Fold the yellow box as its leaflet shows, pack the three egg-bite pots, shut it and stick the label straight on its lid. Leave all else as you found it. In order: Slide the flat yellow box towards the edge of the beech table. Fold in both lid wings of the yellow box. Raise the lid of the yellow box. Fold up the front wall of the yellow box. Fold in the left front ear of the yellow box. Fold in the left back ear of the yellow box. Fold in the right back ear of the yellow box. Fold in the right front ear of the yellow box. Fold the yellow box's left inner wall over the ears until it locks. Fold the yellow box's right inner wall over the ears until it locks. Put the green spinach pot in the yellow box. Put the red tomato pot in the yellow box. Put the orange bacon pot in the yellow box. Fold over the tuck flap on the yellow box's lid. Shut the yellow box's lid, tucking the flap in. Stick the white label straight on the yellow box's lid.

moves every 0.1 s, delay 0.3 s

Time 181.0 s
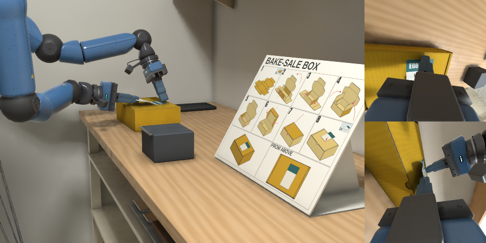C512 R458561648591518538516402507000e392547547 L482563656535591478530467410000e386515643

R499491462 L482489492
R507492459 L478495490
R509493465 L484503492
R507495475 L494508497
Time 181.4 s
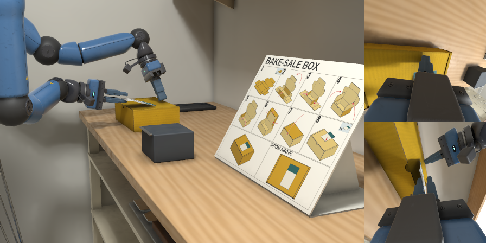C512 R450557637591518539516402507012e390548535 L480562655536591479530467410000e384518642

R504498488 L499510500
L498509500
L493498498
L487488495
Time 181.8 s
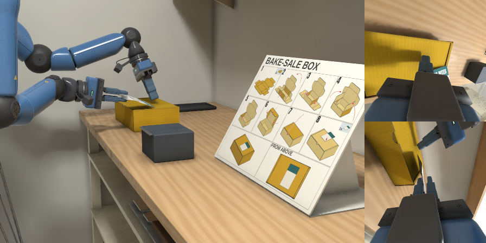C512 R453554622591518539516402507012e388546521 L474562652536591479530467410000e378524640

L481488491
L478495489
L485503492
L494509497
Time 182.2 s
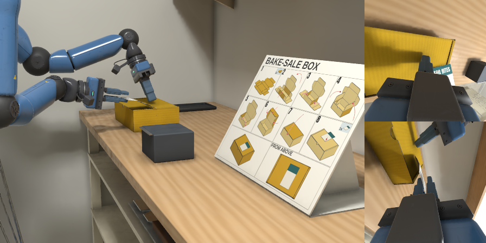C512 R453554622591518539516402507012e388546520 L471562651536591479530467410000e376526639

L499512500
L499511500
L499506499
hold
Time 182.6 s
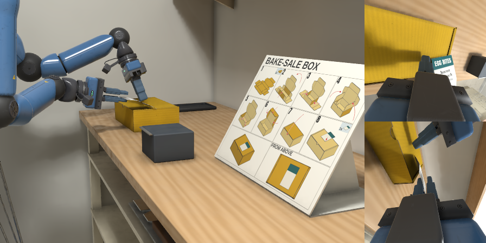C512 R453554621591517538516402507012e388546520 L464562648536591479530467410000e370531637

hold
hold
R503496495500500500513 L491492503501500498510
R505491489500500500536 L482480507502500495526
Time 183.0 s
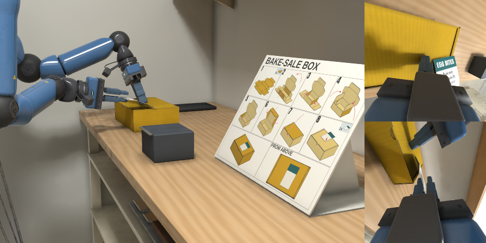C512 R453554622591517538516402507012e388545520 L464564648537591479530467410000e370531637

R506487484 L475471517505499492500
R506484482500500500540 L470469526508499489540
R506487484500500500527 L468471532510498488540
R505490489 L470475534510498488538
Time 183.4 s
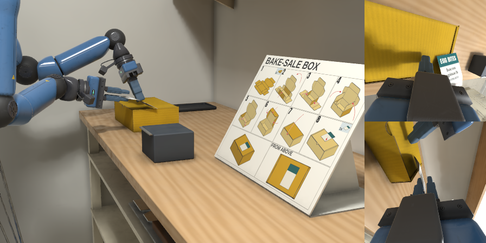C512 R454552619591518538516402507019e387545518 L461560650540590480528467410000e366534637

R503495495 L477480529509498490500
L484486521506499493500
L492493511503499496500
L498498504
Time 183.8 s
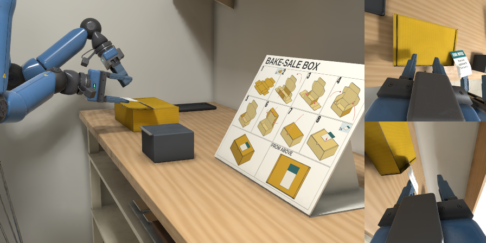C512 R457547613590518539517402507060e384543513 L447548663556583493526475407050e353540637

R500500499 L500499500501500500500
L500500500
hold
L500500500
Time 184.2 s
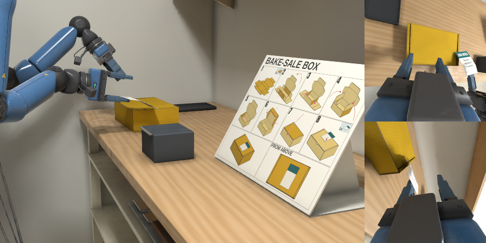C512 R457547612591518539516402507060e384543513 L443544669561579499525479406060e349541637

hold
R500500500500500500460 L506501504498501502460
R500500500500500500460 L516504512496501504460
R500500500500500500460 L526507520494502507460
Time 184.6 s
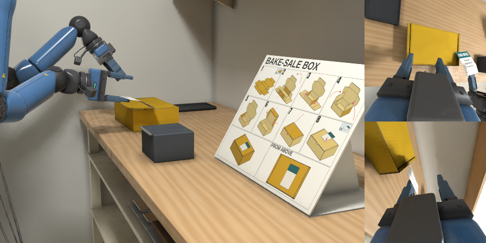C512 R457547612591518539516402507060e384543513 L443544669561579499525479406060e349541637

R500500501500500500460 L534509526491503509500
R501500506500500500461 L535509526491503509460
R502500516 L527507521493502508461
R502499526 L516503513496501505500
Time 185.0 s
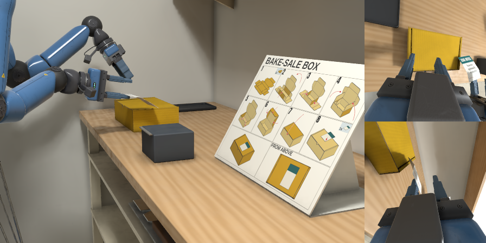C512 R457546612591518539516402506032e384543513 L452546675555583491524474407046e357537642

R502499534 L506500505
R500501538
R499503539
R499506539
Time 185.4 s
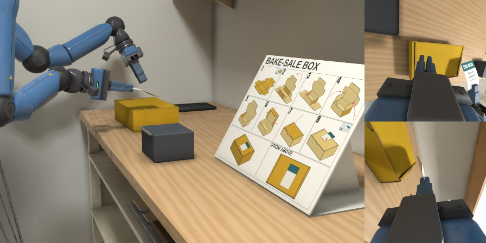C512 R458547621591518538516402506000e386545519 L462549682545587482525468409000e371525653

R498508540500500500500
R498508535
R498506526
R498504516
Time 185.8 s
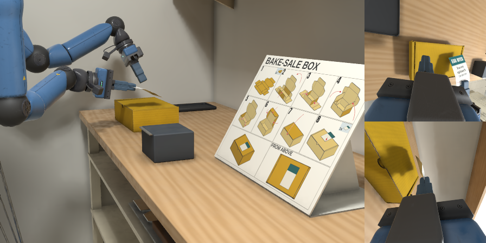C512 R458549638591517538516401506000e390548535 L462549682546587482525468408000e371525653

hold
hold
hold
R500500500
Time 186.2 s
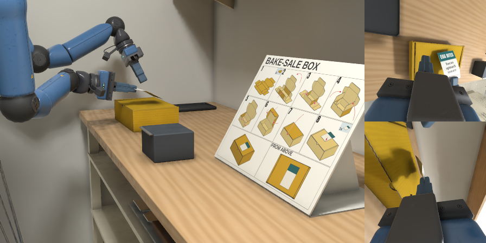C512 R458551648591517538516401507000e392547547 L462549683546587482525468408000e371525653

R500501500499503500500 L503501496
R501503499499508500500 L508502488499500502500
R501506498498510499500 L514504480499500503500
R500511498498509499500 L520505474499500504500
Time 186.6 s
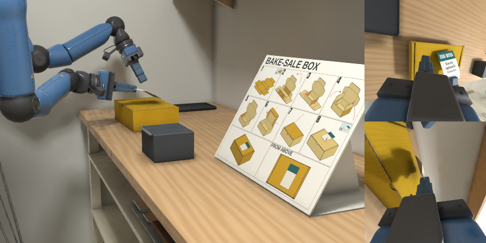C512 R458551648591517538516402507000e392547547 L462549682546587482525468408000e371525653

R500515498499506500500 L523506469498500505500
R501517499500503500500 L523506468498500504500
R500516499 L522508469498500504500
R499513500 L520509470498500504500
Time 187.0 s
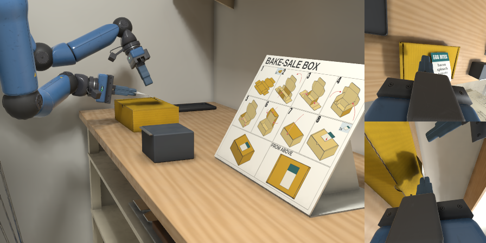C512 R458555648595517525516402507000e392547553 L469551673541589481526468409000e376523650

R500508500 L516511474
R500503500 L510513481
L505509489
L501504496
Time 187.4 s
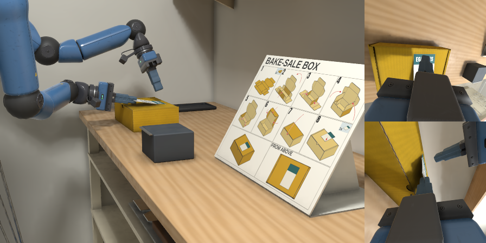C512 R458561647596517523516402506000e392546554 L478555659536591478528467410000e383518645

hold
hold
L500499500
hold
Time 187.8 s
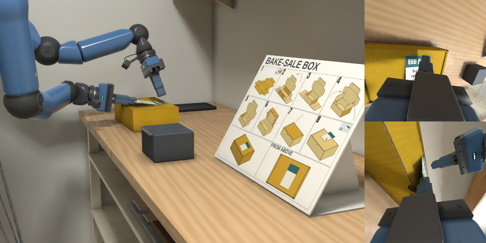C512 R458562647596517524516402507000e392546554 L480559655536591478529467410000e384517642

L500500500
L499504500
L499509500
L499512499
L499511499
L499509499
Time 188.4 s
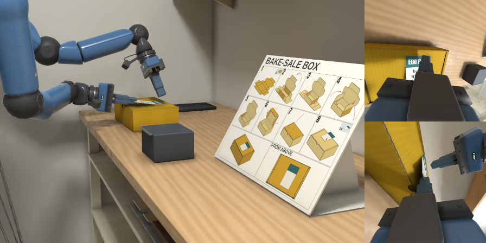C512 R458562647596517524516402507000e392546554 L480559655536591478528467410000e384518642

R500499500500500500513 L500506500
R500496500
R501494500
hold
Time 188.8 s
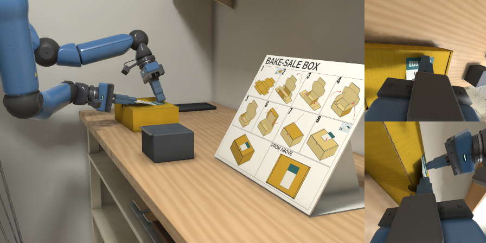C512 R458562647596517524516402507000e392546554 L480564655536591478528467410000e383518642

hold
hold
hold
hold
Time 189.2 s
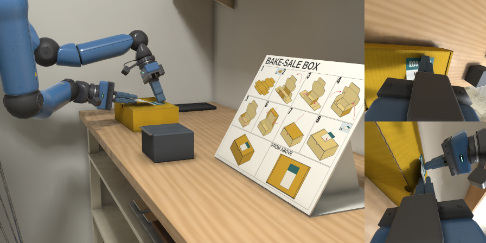C512 R458560647596517524516402507012e392546554 L480564655536591478528467410000e384518642

hold
hold
R501500501
hold
R501500501
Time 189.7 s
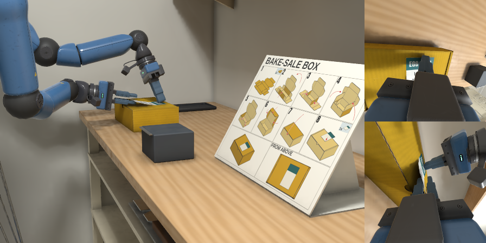C512 R458560647596517524516402507013e392546554 L480564655536591478528467410000e384518642

hold
hold
R496500498
R491499496
R486499494
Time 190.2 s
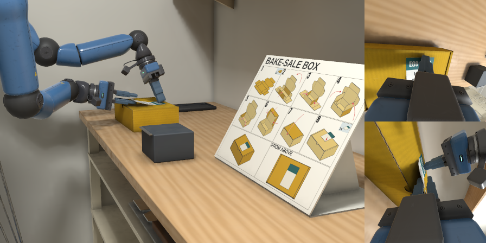C512 R458560647596517524516402507013e392546554 L480564655536591478528467410000e384518642

R484499493
R485498494
R488498495
R494500497
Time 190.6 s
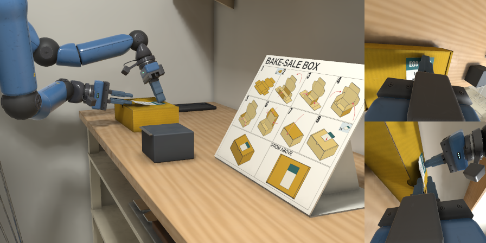C512 R453560645596517524516402507013e392547552 L480564655536591478528467410000e384518642

R499500499
hold
hold
R497496489 L495496498
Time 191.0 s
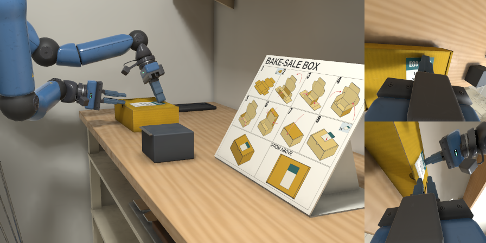C512 R449559644596517524516402507013e391547550 L480564655536591478528467410000e384518642

R495492475 L489489495
R500490462 L482489492
R506490454 L478494490
R508492458 L485502492
R507495469 L494508496
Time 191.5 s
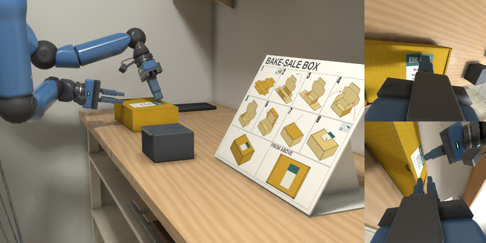C512 R448557637596518524516402507013e391547545 L477561654536591478529467410000e382521641

R505498484 L499511500
L499512501
L499507501
hold
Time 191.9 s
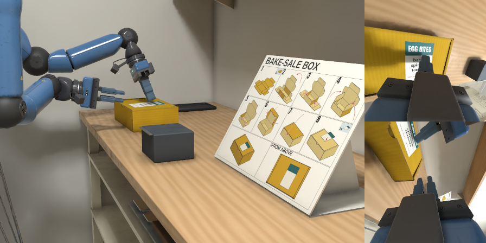C512 R451554620596518524516402507013e390547528 L471562651536591478528467410000e376526639

R500500500
L498502500
L494495498
L488488496
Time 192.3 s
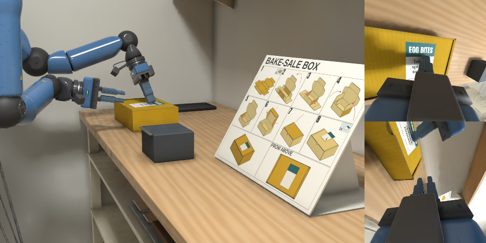C512 R451554620596517524516402507013e390547527 L471564651537590478528467410000e376526639

L482488492
L478495490
L485503493
L494509497
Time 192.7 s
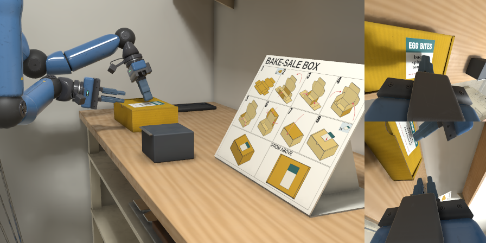C512 R451554620596517524516402507013e390547527 L468561650536591478529467410000e374528639

L499512499
L499511499
L499506500
L499504500
